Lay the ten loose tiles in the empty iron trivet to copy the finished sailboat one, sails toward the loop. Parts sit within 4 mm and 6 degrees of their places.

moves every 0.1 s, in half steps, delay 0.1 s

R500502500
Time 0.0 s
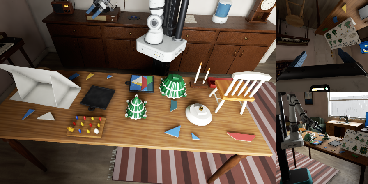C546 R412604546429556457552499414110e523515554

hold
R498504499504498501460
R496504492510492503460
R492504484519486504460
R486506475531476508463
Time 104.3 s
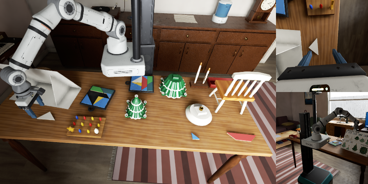C546 R373664372501600499498499400071e424561434

R493504500 B495496520
R491498509
R506498499
R513502492
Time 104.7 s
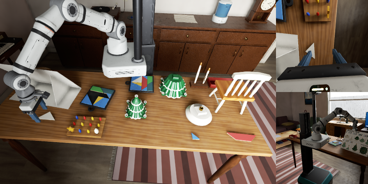C546 R376665368501600499501499400071e426561433

hold
hold
hold
hold
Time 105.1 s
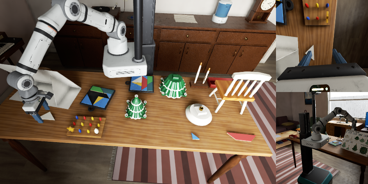C546 R382665366500600500502500400071e428560433

hold
hold
R493504503 B500500500
hold
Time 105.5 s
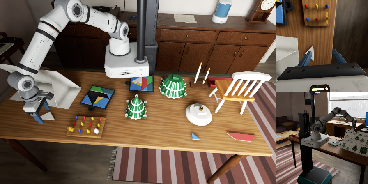C546 R382665365500600500502500400071e426561433

hold
hold
hold
R502502501
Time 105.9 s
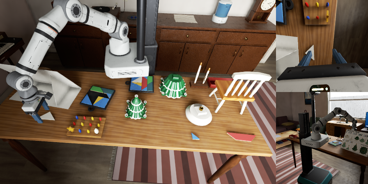C546 R380665366500600500502500400071e426561433

R498502506
R489504519500502500500
R481508533500504500500
R468524548500508503500
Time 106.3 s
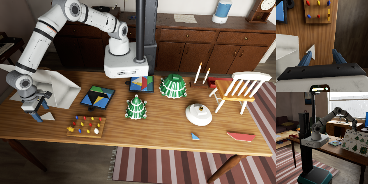C546 R378666370501600500501500400071e424560435

R460544560500508503500
R459566561502508501500
R463580555502508501500
R476578540502506501500
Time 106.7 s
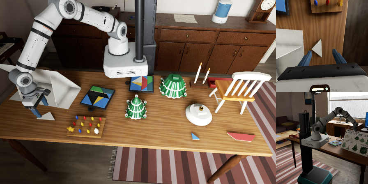C546 R369676382500600500496500400071e418562438

R487564525
R496540512499502502500
R500524503
hold
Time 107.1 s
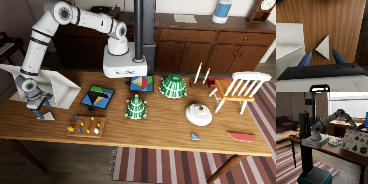C546 R365688387500600499493499400071e414566438

hold
hold
hold
hold
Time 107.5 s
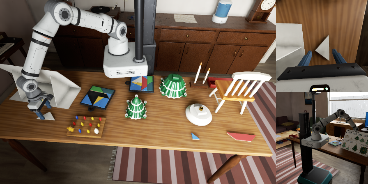C546 R366688387499600499493499400071e414566438

hold
R504502498
hold
hold
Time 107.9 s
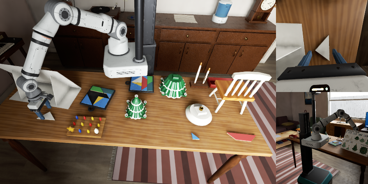C546 R366688387500600499493499400071e414566438

hold
hold
hold
hold
